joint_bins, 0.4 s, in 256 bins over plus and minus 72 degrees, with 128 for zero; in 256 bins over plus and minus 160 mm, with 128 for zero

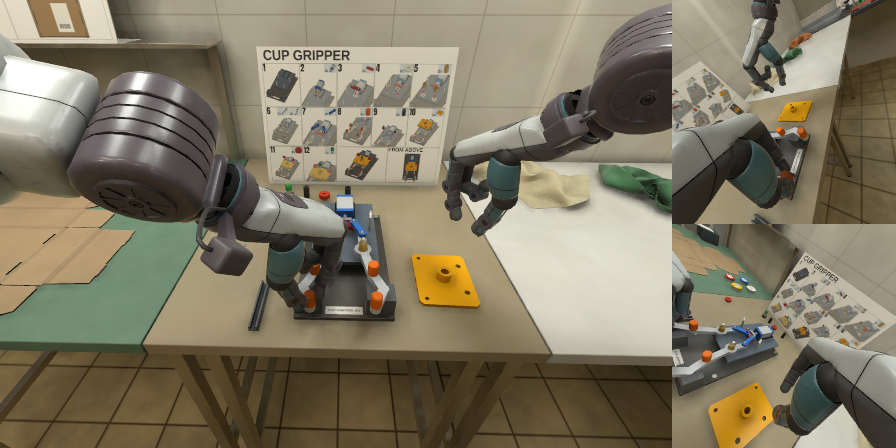R joints 145 65 -97 125 82 -62 35, 663 -193 113, 0 0 -100, 87 50 0, 11, tips 21 36 153, 23 79 155, 8 55 93. L joints -20 130 63 139 76 -47 49, 542 43 74, 0 0 -100, -68 73 0, 1, tips 21 -40 153, 24 -70 155, 9 -54 84. Torso joints 277. Base. Camera 266 2 391, 80 2 -60, 2 -100 0

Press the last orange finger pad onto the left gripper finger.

128 128 128 128 128 128 128 23 128 128 128 128 128 128 128 128 128 129 128 128 128 130 128 127 0 128 128 128 128 128 128 128 126 125 128 128 128 128
